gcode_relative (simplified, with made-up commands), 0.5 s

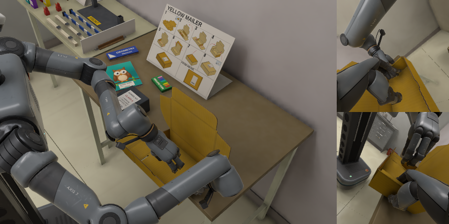R 541 -331 844, -1 8 -100, -27 96 8, 4, tips 17 40 121, 25 59 124, 6 61 123, -14 63 120. L 481 -246 927, 23 13 -97, -49 87 0, 49, tips 17 -13 124, 26 -79 125, 6 -79 125, -13 -40 66. Base. Camera 231 -826 1833, 28 64 -72, 92 -40 0

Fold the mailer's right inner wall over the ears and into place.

T1 G91 G1 X0.0 Y0.0 Z0.0 A0.0 B0.0 C0.0 S0.0
T2 G91 G1 X14.6 Y-90.9 Z-6.0 A2.2 B-4.1 C-9.7 S48.3
